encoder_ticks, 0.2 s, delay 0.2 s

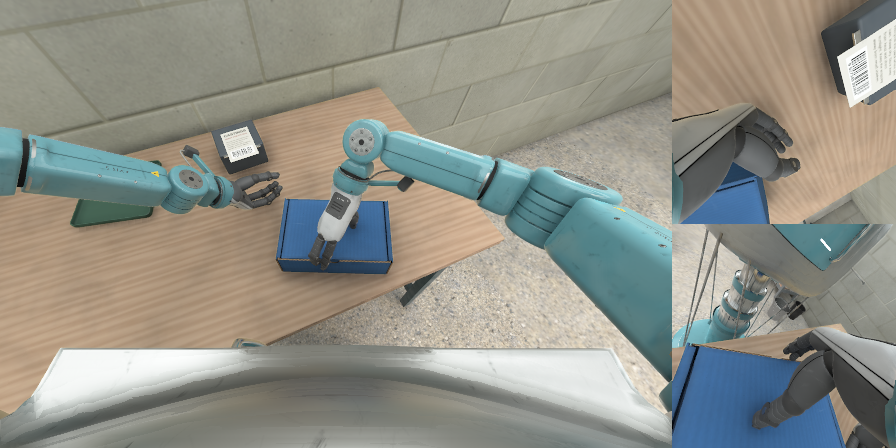R joints 63 15 -77 82 95 -84 -82, 363 -4 88, 1 -1 -100, -81 59 -1, 96, tips 16 -9 123, 21 103 125, 4 101 125. L joints 92 40 -136 95 -20 -8 -75, 537 153 77, 62 -77 -15, 6 -15 99, 20, tips 15 -29 124, 21 -64 125, 4 -64 125. Torso joints 355. Base. Head 0 60. Camera 118 0 594, 50 0 -87, 0 -100 0
2767,2214,1176,2979,3126,1092,1112,96,16,-9,123,21,103,125,4,101,125,3090,2508,500,3125,1823,1960,1192,20,15,-29,124,21,-64,125,4,-64,125,355,0,0,2048,2049,2731

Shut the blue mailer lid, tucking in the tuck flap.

2760,2213,1176,2969,3128,1095,1105,82,18,-4,124,21,102,125,3,101,125,3053,2531,534,3206,1946,1737,1165,20,15,-29,124,21,-64,125,4,-64,125,355,0,0,2048,2047,2731
